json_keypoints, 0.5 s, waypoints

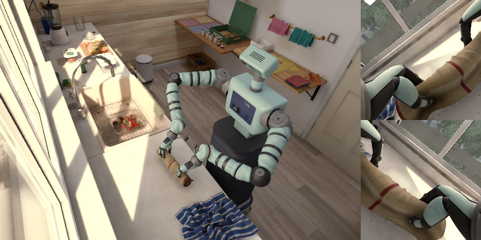R 538 -72 975, 15 21 -97, 98 10 17, 18, tips 13 14 105, 18 45 106, 3 45 106. L 524 79 976, 19 -18 -97, -98 -10 -17, 18, tips 12 -15 105, 18 -45 106, 4 -45 106. Base. Camera 966 700 2063, -41 -62 -67, -86 51 6
{"right": {"points": [520.4, -97.4, 1091.3, 519.3, -74.3, 972.0, 556.9, -70.5, 978.5], "thumb": [12.8, 13.9, 104.6], "index": [18.3, 44.9, 105.6], "middle": [3.3, 44.6, 105.9]}, "left": {"points": [501.4, 99.9, 1091.8, 505.2, 76.8, 972.6, 542.0, 80.5, 979.0], "thumb": [12.5, -15.1, 104.6], "index": [17.6, -45.2, 106.0], "middle": [3.9, -45.4, 105.6]}, "base": [0.0, 0.0, 0.000]}

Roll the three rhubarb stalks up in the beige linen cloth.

{"right": {"points": [520.0, -97.4, 1091.7, 525.9, -73.6, 973.6, 549.3, -71.2, 977.7], "thumb": [12.8, 25.6, 102.8], "index": [17.7, 38.9, 103.5], "middle": [4.1, 38.2, 104.0]}, "left": {"points": [501.0, 99.6, 1092.2, 512.2, 77.3, 974.3, 534.2, 79.5, 978.1], "thumb": [13.5, -25.6, 102.8], "index": [17.6, -36.9, 104.0], "middle": [3.9, -40.5, 104.5]}, "base": [0.0, -0.1, 0.000]}
